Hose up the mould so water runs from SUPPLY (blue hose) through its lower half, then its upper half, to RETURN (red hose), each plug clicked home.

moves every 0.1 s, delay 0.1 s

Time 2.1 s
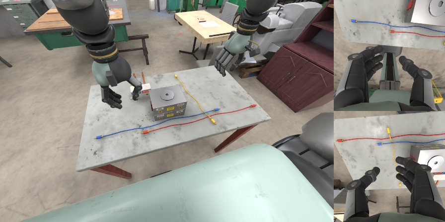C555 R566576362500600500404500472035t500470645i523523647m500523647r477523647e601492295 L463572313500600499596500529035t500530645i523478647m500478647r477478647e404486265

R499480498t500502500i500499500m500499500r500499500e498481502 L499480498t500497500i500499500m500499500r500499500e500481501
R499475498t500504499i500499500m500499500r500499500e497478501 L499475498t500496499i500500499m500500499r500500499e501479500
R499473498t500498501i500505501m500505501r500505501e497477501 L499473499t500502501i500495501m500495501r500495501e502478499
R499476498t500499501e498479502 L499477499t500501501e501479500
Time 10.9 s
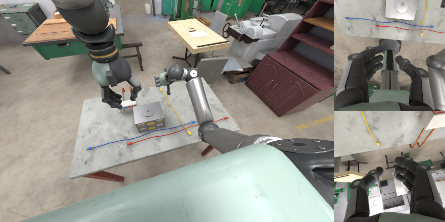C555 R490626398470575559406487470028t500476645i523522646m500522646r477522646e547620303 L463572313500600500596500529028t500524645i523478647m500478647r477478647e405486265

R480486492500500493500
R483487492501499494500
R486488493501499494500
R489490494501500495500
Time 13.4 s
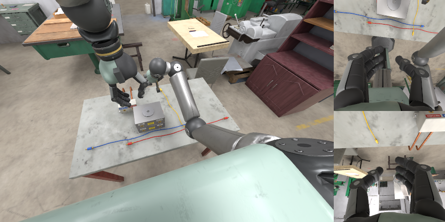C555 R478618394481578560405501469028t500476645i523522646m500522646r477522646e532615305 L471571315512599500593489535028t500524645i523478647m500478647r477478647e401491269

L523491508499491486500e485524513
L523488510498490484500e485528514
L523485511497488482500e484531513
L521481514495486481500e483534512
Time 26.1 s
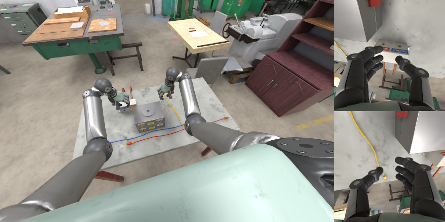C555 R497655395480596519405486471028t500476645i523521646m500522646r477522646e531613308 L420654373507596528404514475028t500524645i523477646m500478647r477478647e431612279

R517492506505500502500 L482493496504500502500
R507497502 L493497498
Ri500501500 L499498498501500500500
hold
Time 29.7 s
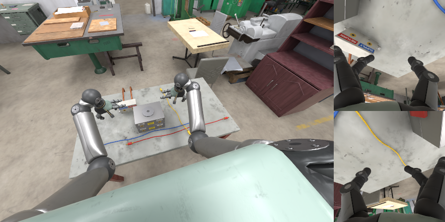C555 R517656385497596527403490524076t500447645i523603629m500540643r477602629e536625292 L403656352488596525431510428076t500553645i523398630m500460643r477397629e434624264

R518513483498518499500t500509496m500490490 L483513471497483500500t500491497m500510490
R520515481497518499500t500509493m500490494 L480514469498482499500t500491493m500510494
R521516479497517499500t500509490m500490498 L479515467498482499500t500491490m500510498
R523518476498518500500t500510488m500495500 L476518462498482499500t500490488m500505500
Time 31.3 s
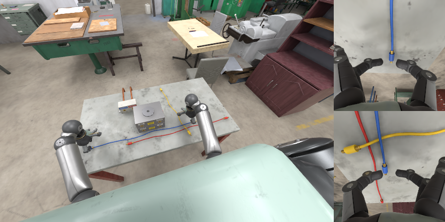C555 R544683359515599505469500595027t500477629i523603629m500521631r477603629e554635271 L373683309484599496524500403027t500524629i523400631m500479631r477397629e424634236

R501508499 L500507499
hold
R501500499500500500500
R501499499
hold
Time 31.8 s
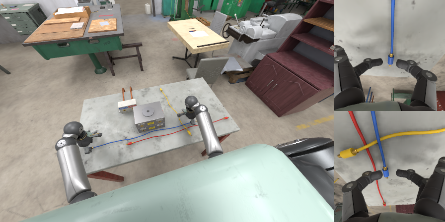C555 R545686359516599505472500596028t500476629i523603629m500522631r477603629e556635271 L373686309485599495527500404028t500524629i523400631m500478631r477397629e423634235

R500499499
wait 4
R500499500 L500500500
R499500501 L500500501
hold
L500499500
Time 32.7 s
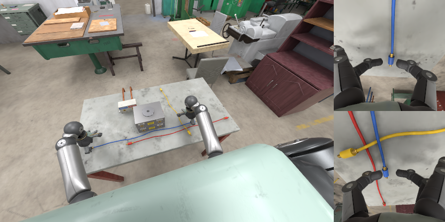C555 R544686360516599505472500596028t500476629i523603629m500522631r477603629e556635272 L373686309485599496527500404028t500524629i523400631m500478631r477397629e422634235

hold
hold
R504506497500499500500t500501500m500499500 L499506497t500499500i500497498m500501500
R506513495t500503499i500499501m500495498r500498501 L498514496t500496499i500498498m500505498r500502501
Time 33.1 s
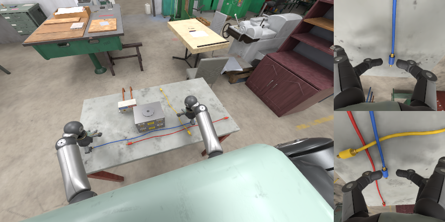C555 R544686360516599505472500596028t500476629i523603629m500522631r477603629e556635272 L373686309485599496527500404028t500524629i523400631m500478631r477397629e422634235

R507516495500498500500t500502500i500499500m500499500r500501500 L498518496t500498500i500498498m500502500r500501500
R506516496t500503499m500496498r500500501 L498519497t500497499i500499499m500504498r500500501
R504513497500499500500t500508497i500497502m500489495r500498502 L499514498t500492497i500504503m500511495r500502502
R501508499t500502501i500501499m500498501r500500501 L500507499t500498501i500499499m500502501r500499499
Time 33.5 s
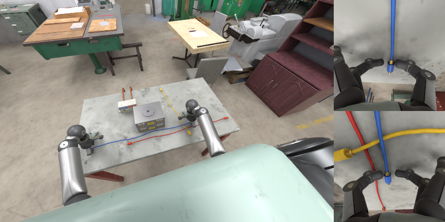C555 R547694358516599505470500595022t500479628i523601630m500518629r477603629e560635270 L372695308485599495527499404022t500521628i523398630m500482630r477398629e419634233

Rt500502500i500501500m500497500 L501503499t500498499i500501501m500504499r500500501
Rt500507497i500498502m500490496r500499500 Lt500493497i500505504m500511496r500503503
Rt500500501i500499501m500503501r500502498 Lt500501502i500500501m500497502r500499499
Rt500499502i500499500m500502502 Lm500498503r500499499
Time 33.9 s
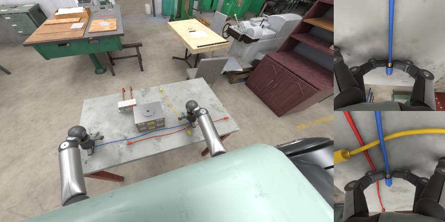C555 R547695358516599505470500595008t500484627i523603629m500510627r477600631e561635271 L372696309485599497527501404007t500516627i523397629m500491627r477400631e418634232

Rt500501501i500499501m500499502 Lt500500501i500501501m500501501r500498498
Rt500508496i500496504m500486493r500496503 Lt500492496i500505504m500515492r500503503
Rt500514492i500495504m500476484r500494505 Lt500485492i500506505m500524484r500506505
Rt500517490i500494505m500476482r500494505 Lt500484490m500523483
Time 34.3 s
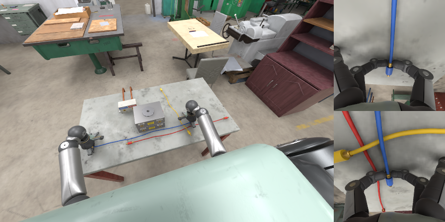C555 R547695358516599505470500595005t500486626i523602629m500508627r477599632e561635271 L372696309485599497527501404004t500514627i523397629m500492628r477400632e418634232

Ri500494505m500478484r500494505 Lt500484491i500506505m500523484r500506505
Ri500494505m500478485r500494505 Lr500507505
Rt500515492r500493505 Li500506505
R501500498t500516491i500494505m500477484r500493504 L501500499t500484491i500506505m500524483r500507505
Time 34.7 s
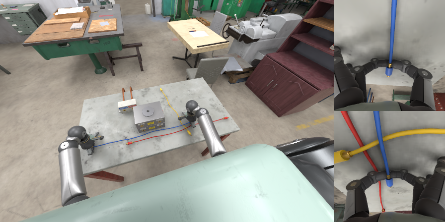C555 R547695358515599506470499595003t500487626i523601630m500508628r477594636e561635271 L372695309485599497527501404003t500513627i523398629m500492628r477406636e418634232

R501497498i500494505r500493504 L501496498
R501492498i500494505m500476483r500493504 L501492498t500484490i500506505m500525482r500507504
R500485499t500516490i500494505r500493504 L501486498i500506505r500505503
R500480499i500494505r500493504 L500480499i500506505r500504502
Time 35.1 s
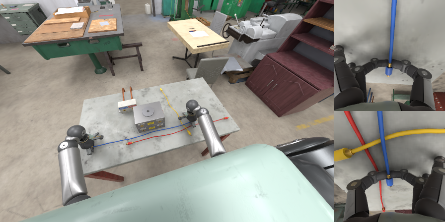C555 R547692358516599505470500595003t500487627i523596635m500508628r477587641e561635270 L372693308485599496527500404003t500512627i523403634m500492629r477412641e419634232

R501482499i500493505m500475482r500493503 L500481499i500507505r500505503
R501486499 L501486499
L501492499i500507504r500504502
Ri500497502r500498501 Li500507504
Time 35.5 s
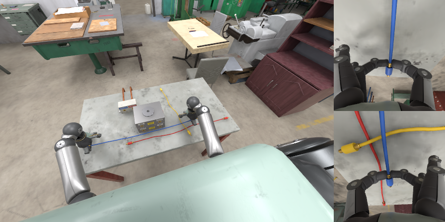C555 R547686358515599505470500595003t500487627i523589640m500508628r477579644e557636269 L372687308485599496527500404003t500512627i523410639m500492629r477417643e422634234

Ri500497502 Li500507504
R500499499 L500499499i500507504r500502501
L500499499500499500500
hold
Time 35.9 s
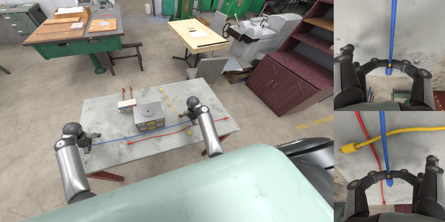C555 R547686358516599505470500595003t500487627i523586642m500508628r477578645e557636269 L372686308485599495527500404003t500512627i523418643m500492629r477419644e422634234

R501498499 L500498499
R499491498500497500500 L500494499501501501500
R497484496501494500500 L501490500501502501500
R493476493501491500500e482501496 L501488501502504500500e505500507
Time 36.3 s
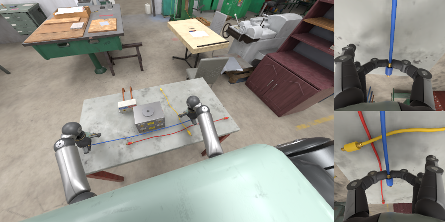C555 R546682357515599506465500594003t500487627i523586642m500508628r477577645e555636268 L372684308484599496526501403003t500512627i523419644m500492629r477420645e423634234

R488470488501489500500e476501493 L500486502503505500500e507500508
R482466484501486500500 L501486504504507501500e506500505
R478466478501483500500 L501486506505508501500
R474469473501483500500 L500487508505509501500
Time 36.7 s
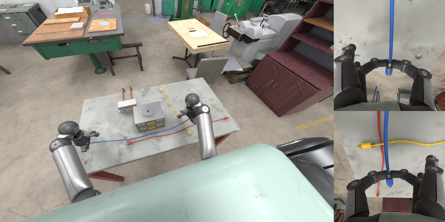C555 R540670352514599510449498586003t500487627i523586642m500508628r477577645e547636265 L372679310484599503518506402003t500512627i523420644m500492629r477420645e426634236

R471476469501483500500e489501476 L499487511506510501500
R469487467501482500500e506502473 L498485514506510500500
R471498467500482500500e510502473 L497483516506510500500
R473505471500483500500e505500476 L496481520506510500500
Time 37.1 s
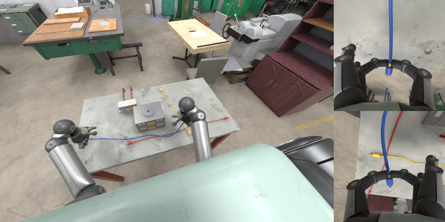C555 R527662339511598515428497570003t500487627i523586642m500508628r477577645e542637254 L371674316485598514503514401003t500512627i523420644m500492629r477420645e429634240

R476509475501483500500e503500479 L494480522507510500500
R478510479501483501500e504500482 L493482523506510500500
R479511480501482501500e505499484 L493483523506510500500
R480512482501482501500e506499488 L495487520505508499500
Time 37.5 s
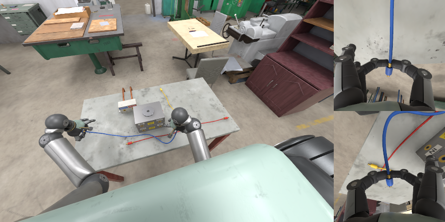C555 R516666329506598519412496548003t500487627i523586642m500508628r477577645e545637244 L368666327488596525488523404003t500512627i523420644m500492629r477420645e429631250

R482513483500483501500e507499491 L497490517505507499500
R485512487500484501500e506500494 L498493513505507499500
R487511490500486501500 L499495510504506499500
R490509493500488501500 L499496507503505500500
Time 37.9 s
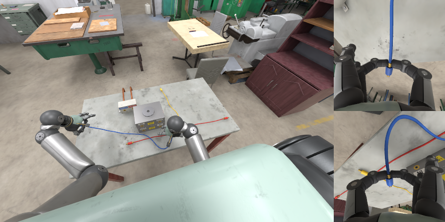C555 R507672322500598520403495522003t500487627i523586642m500508628r477577645e549636240 L366662335494594534477531408003t500512627i523420644m500492629r477420645e428627258

R494507495500491501500 L499496505502504500500
R497504497501494501500 L500497502502502500500
R499501498501496501500 L501498501501502500500
R501500499500498501500 L501499499
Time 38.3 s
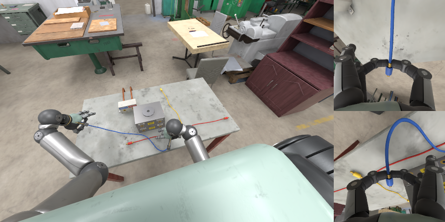C555 R505674321497598521401494512003t500487627i523586642m500508628r477577645e551636239 L366662336495593536473534410003t500512627i523420644m500492629r477420645e428626260

hold
R500499499500500500500
hold
hold
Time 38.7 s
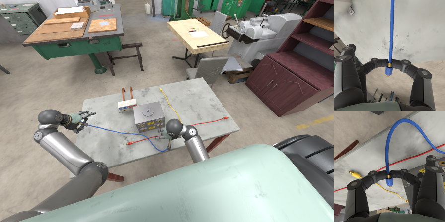C555 R505674321496598520401494511003t500487627i523586642m500508628r477577645e550636239 L366662336496593536473534410003t500512627i523420644m500492629r477420645e427626260

B501501499
B504509489
B508522472
L498500500500500499500 B512532457
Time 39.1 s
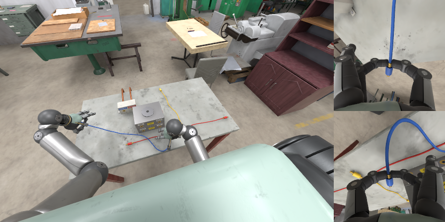C555 R504674321496598520401493511003t500487627i523586642m500508628r477577645e549636240 L365661337495593536472534410003t500512627i523420644m500492629r477420645e426626259

B513534455
B511528465
B505513483
hold
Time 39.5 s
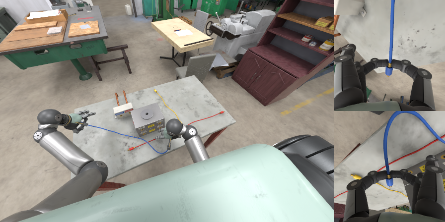C555 R506674321497598520401494511003t500487627i523586642m500508628r477577645e554636239 L367663336497593536473534410003t500512627i523420644m500492629r477420645e431626260

hold
hold
hold
hold
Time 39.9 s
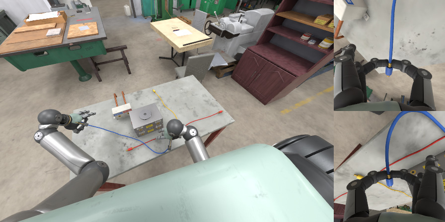C555 R504674321496598520401493511003t500487627i523586642m500508628r477577645e548636238 L365661336496593536473534410003t500512627i523420644m500492629r477420645e426626261

hold
hold
hold
hold
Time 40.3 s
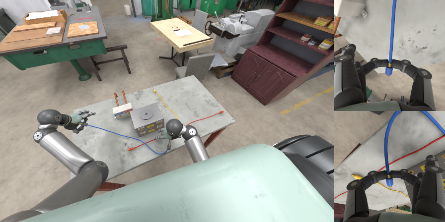C555 R505674321496598520401494511003t500487627i523586642m500508628r477577645e551636239 L366662336496593536473534410003t500512627i523420644m500492629r477420645e428626261

L502498499
hold
R499499500
R500497500500499500500 L502495501501502500500
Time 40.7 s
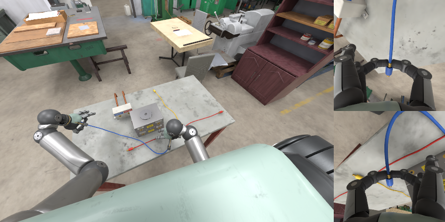C555 R505674321496598520401494511003t500487627i523586642m500508628r477577645e550636239 L366661336496593536473534410003t500512627i523420644m500492629r477420645e427626261

R500494499500498500500 L506490503502504499500
R500496499500496500500 L513491508503507498500
R498500500501494501500 L519496513504510497500
R496505501501493501500 L524502518505513495500
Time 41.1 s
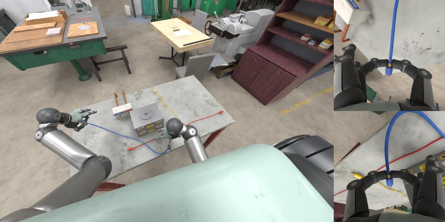C555 R504673321495598520400494507003t500487627i523586642m500508628r477577645e548636238 L369659339501592540466538414003t500512627i523420644m500492629r477420645e430623265

R495509502500492501500 L528506520506514494500
R493511503500491501500 L529508517506514493500
R492511502500489501500 L528509513505514493500
R492511502501489501500 L528509510506515492500
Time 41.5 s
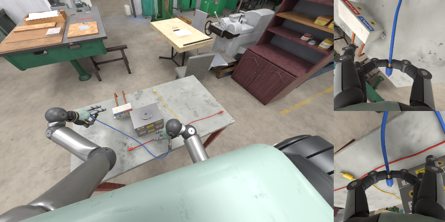C555 R501677322491598519400492494003t500487627i523586642m500508628r477577645e549636240 L381662347519587545454549426003t500512627i523420644m500492629r477420645e435619272

R491512502501489501500 L528512506506515492500
R492512502500489501500 L530516504507514493500
R493511502500490501500 L531522502507513493500
R493510502500490501500 L533527498508514493500e501504496
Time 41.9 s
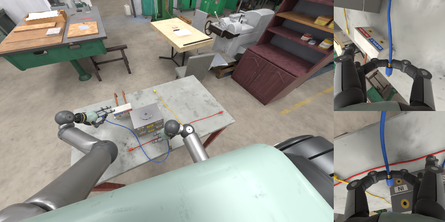C555 R497683324486597518403491476003t500487627i523586642m500508628r477577645e551637245 L396670351541578547445563445003t500512627i523420644m500492629r477420645e437614278

R494510502500491501500 L535529496509513495500e502508491
R494509502500493501500 L537523495509512496500
R495509503500494501500 L536516495508511496500
R496509504500495501500 L530512500507510496500e501504495
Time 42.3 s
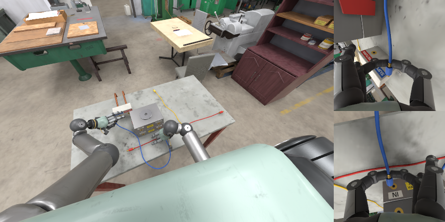C555 R494687325484597516407490465003t500487627i523586642m500508628r477577645e552637248 L410680349554569548442572462003t500512627i523420644m500492629r477420645e438616276

R497509504500497501500 L521513503505508497500
R498506503500498500500 L510511503502505498500
R499504501 L502508503501502499500
L499504501
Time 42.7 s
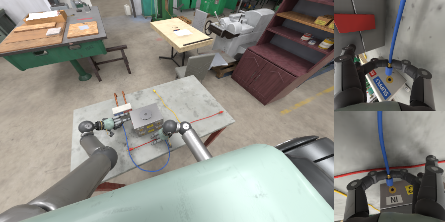C555 R493691327483597515408490461003t500487627i523586642m500508628r477577645e555637253 L418685351562564546441576473003t500512627i523420644m500492629r477420645e435619272

hold
R501499500 L501498499
hold
hold
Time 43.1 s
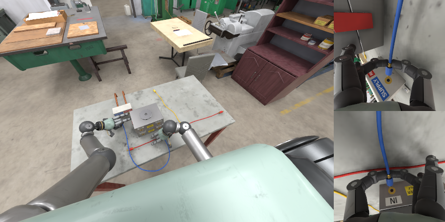C555 R493691327483597515408490461003t500487627i523586642m500508628r477577645e556637254 L417686351562564546442576473003t500512627i523420644m500492629r477420645e435619272

hold
hold
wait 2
L500499498
L500499497
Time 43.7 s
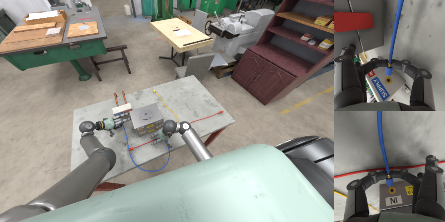C555 R493691327483597515408490461003t500487627i523586642m500508628r477577645e556637254 L417686351562564546441576473003t500512627i523420644m500492629r477420645e435619272

hold
L501498499
hold
hold
L498499503
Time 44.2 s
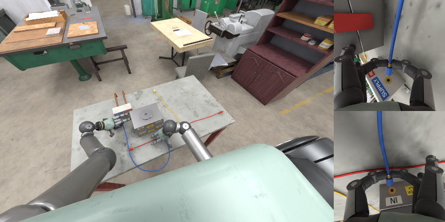C555 R493691327483597515408490461003t500487627i523586642m500508628r477577645e556637254 L417686351562564546442576473003t500512627i523420644m500492629r477420645e435619272

L496499507
L495500508
L495500508
L496499507
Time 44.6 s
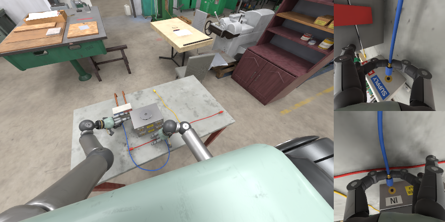C555 R493691327483597515408490461003t500487627i523586642m500508628r477577645e556637254 L416686354562564546441576473003t500512627i523420644m500492629r477420645e432619272

L498498505
L498498504
L498498506
L497498507501500500500
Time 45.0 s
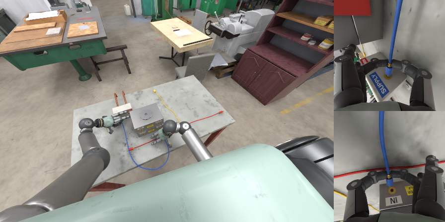C555 R493691327483597515408490461003t500487627i523586642m500508628r477577645e556637254 L414686357562564546441576473003t500512627i523420644m500492629r477420645e428618272

L495498509
L493497511
L493496512
L492496512
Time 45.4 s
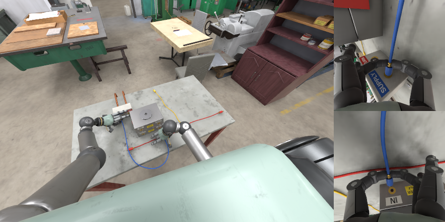C555 R493691327483597515408490461003t500487627i523586642m500508628r477577645e555637254 L413687360562563546442577473003t500512627i523420644m500492629r477420645e424617273

hold
L496498506
L498498502
L500498499
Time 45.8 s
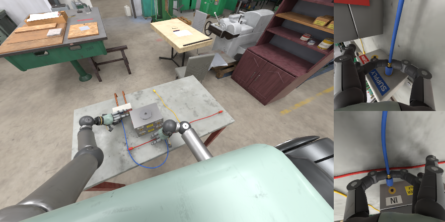C555 R492691328482597515408489461003t500487627i523586642m500508628r477577645e555638256 L412687361562564546441577473003t500512627i523420644m500492629r477420645e422616274

L502499497
L502499497
hold
hold
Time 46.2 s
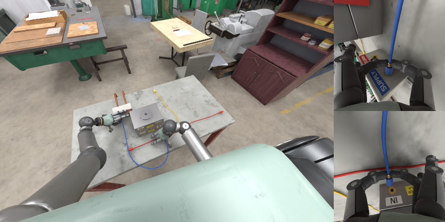C555 R493691327483597515408489461003t500487627i523586642m500508628r477577645e556637254 L413686359562563547441577473003t500512627i523420644m500492629r477420645e425617272

hold
R498499502501500500500 L501499499t500484490i500501500r500501500
R495498506 Lt500489493i500496498m500518488r500496497
R495498507 Lt500501499i500487492m500502497r500487492
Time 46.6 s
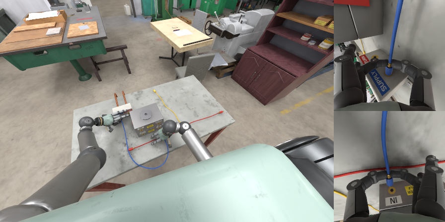C555 R492691327483597515408490461003t500487627i523586642m500508628r477577645e556637255 L413686359562563546441577473003t500512627i523420644m500492629r477421645e425617273

R495499507500500501500 L501499499t500510501i500486492m500489501r500486492
R496499506 Lt500511502i500487491m500486502r500482488
R498499505 L500498498t500512502i500487490m500485502r500486490
R498499505 L496493494t500506501m500492501
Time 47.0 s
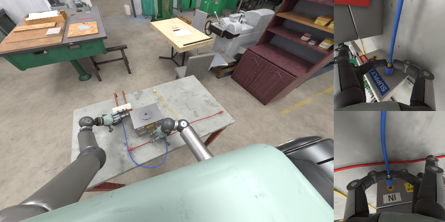C555 R490691331482597516408489461003t500487627i523586642m500508628r477577645e554637258 L413687359562563546442577473016t500518628i523407637m500485629r477407637e425617272

R497498506 L493489490m500498500
R496497507 L491487487m500501500
R495497508 L490486486
R494496511 L492489489t500499500
